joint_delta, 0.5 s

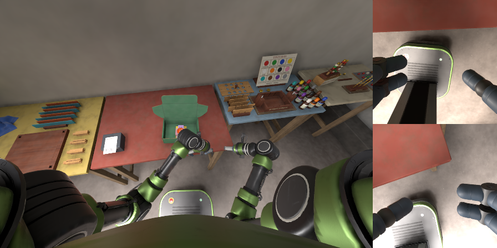R joints 31 -18 124 45 -103 70, 383 -299 115, 35 -4 -94, -12 -99 0, 47, tips 0 -32 129, 12 31 130, -12 31 130. L joints -41 -1 112 27 -82 132, 363 -83 117, 6 3 -100, -1 -100 -3, 63, tips 0 41 139, 12 -39 140, -12 -40 140. Torso joints 670. Base. Camera 92 -6 882, 53 -1 -85, -2 -100 0

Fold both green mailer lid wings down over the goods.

R502500500500498499499t500500500i500500500m500500500 L498500500499500502499t500500500i500500500m500500500 B502500500
